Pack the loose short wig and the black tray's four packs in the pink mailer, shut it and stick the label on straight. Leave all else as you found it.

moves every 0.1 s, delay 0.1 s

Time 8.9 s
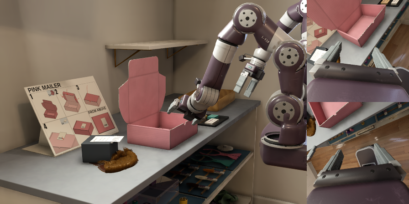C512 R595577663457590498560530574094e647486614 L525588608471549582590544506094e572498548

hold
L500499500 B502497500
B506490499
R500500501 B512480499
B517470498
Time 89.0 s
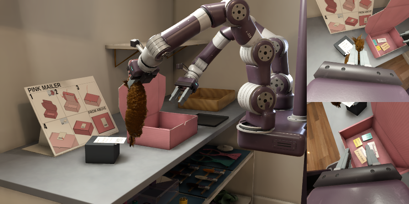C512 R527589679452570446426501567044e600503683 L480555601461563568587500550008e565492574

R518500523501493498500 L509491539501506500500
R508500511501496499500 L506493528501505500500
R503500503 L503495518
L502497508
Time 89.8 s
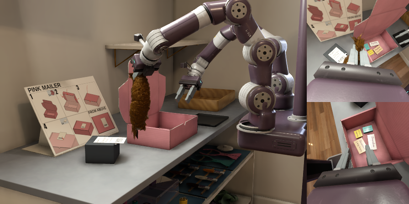C512 R531589685457571444421501562044e600504686 L482552614466562571590499544008e567492577

hold
hold
hold
R500499499
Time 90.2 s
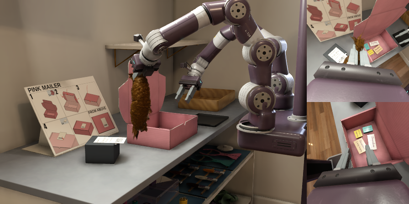C512 R531589685457571444421501562044e600504687 L482552614466562571590499543008e567492577

hold
hold
hold
hold
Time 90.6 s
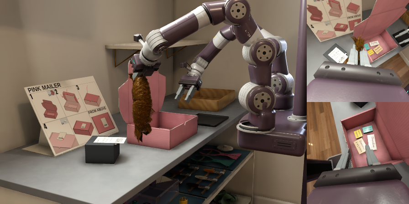C512 R531589685457571444421501562044e600504686 L482552614466562571590499543008e567492577

hold
hold
hold
hold
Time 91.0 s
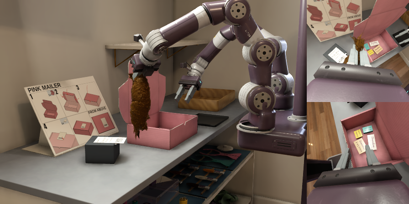C512 R531589685457571444421501562044e600504686 L482552614466562571590499543008e567492577

hold
hold
hold
hold
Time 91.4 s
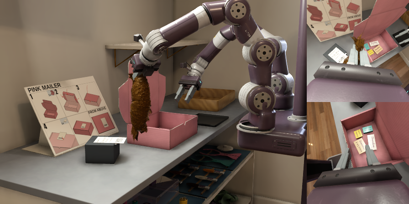C512 R531589685457571444421501562044e600504686 L482552614466562571590499543008e567492577

hold
hold
hold
hold
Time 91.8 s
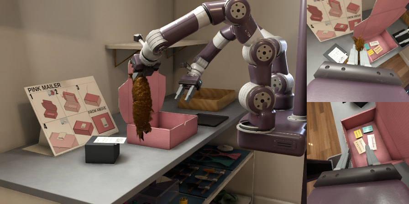C512 R531589685457571444421501562044e600504686 L482552614466562571590499543008e567492577

hold
hold
hold
hold
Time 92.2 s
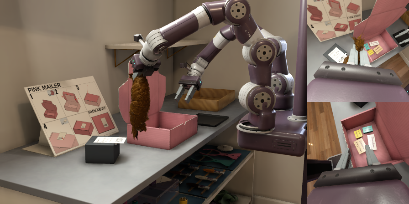C512 R531589685457571444421501562044e600504686 L482552614466562571590499543008e567492577

hold
hold
hold
hold
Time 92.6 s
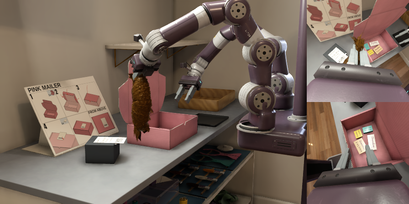C512 R531589685457571444421501562044e600504686 L482552614466562571590499543008e567492577

hold
hold
hold
hold
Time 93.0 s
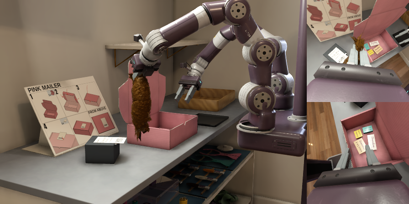C512 R531589685457571444421501562044e600504686 L482552614466562571590499543008e567492577

hold
hold
hold
hold
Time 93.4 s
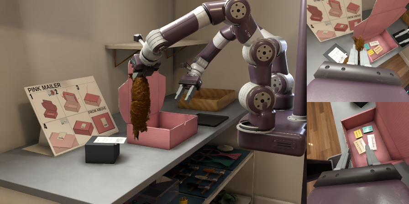C512 R531589685457571444421501562044e600504686 L482552614466562571590499543008e567492577

hold
hold
hold
hold
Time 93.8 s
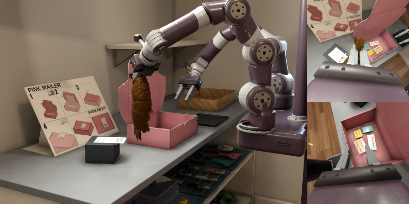C512 R531589685457571444421501562044e600504686 L482552614466562571590499543008e567492577

hold
hold
hold
hold
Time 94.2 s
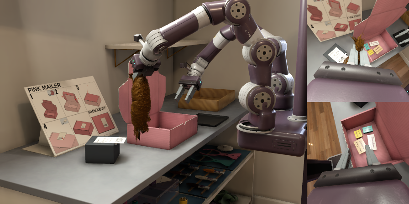C512 R531589685457571444421501562044e600504686 L482552614466562571590499543008e567492577

hold
R502497504498503498505 L502496505
R503495508496508495500 L504493512500502501500
R504491514492515491500 L507487523501504501500
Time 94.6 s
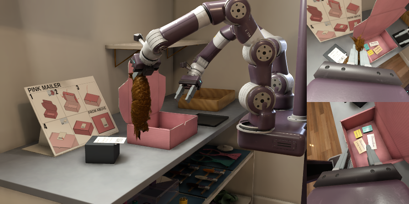C512 R531588687457571444425506566049e600504687 L483551617467562571591500542008e567491578

R504487520488522487500 L509483532502505501500
R505485526485528484500 L510480540502506501500
R505484529483532481500 L512480544502506501500
R505484530481533480500 L515484545501506501500
